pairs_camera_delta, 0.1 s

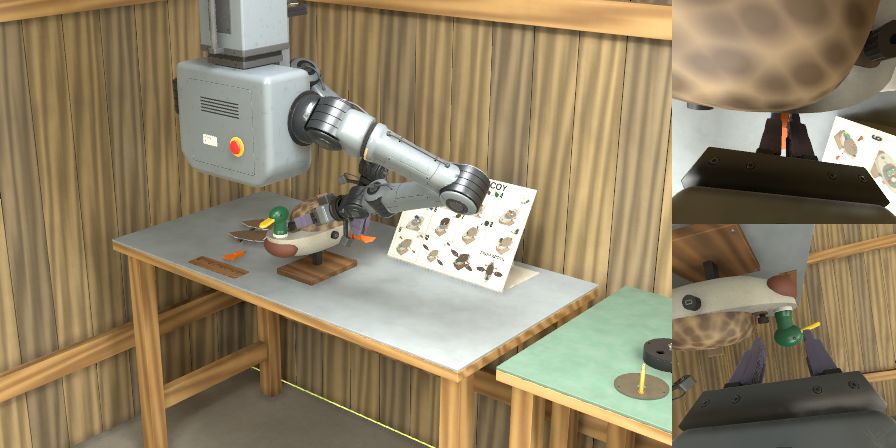R -77 -12 2773, -66 21 72, -68 26 -69, 53. L 68 18 2980, -18 85 49, 67 -26 70, 13. Base. Camera 1941, -1 -94 -34

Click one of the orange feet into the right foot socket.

R: position x=+1 y=+0 z=-1 | L: position x=+3 y=+1 z=-2 rotation rx=-0.2 ry=+0.2 rz=-0.5 grip=+15 | base forward=+0 left=+0 turn_left=+0.0
